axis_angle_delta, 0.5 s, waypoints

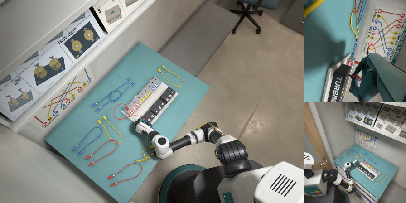R 329 -509 59, -22 -86 -47, 96 -27 4, 1, tips 17 34 107, 18 55 110, 7 45 63, -10 43 56, -22 42 51. Base. Camera 426 -96 1272, -13 -39 -91, -98 21 5

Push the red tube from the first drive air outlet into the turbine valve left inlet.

position: 0.2 0.0 -0.1; rotation: 0.56 0.83 -0.01 0.1; gripper: 0.0; thumb: 0.1 1.2 -0.8; index: 0.3 -1.5 -1.0; middle: 0.0 0.1 -0.1; ring: 0.0 0.0 0.0; little: 0.0 0.0 0.0
base: 0.0 0.0 0.0
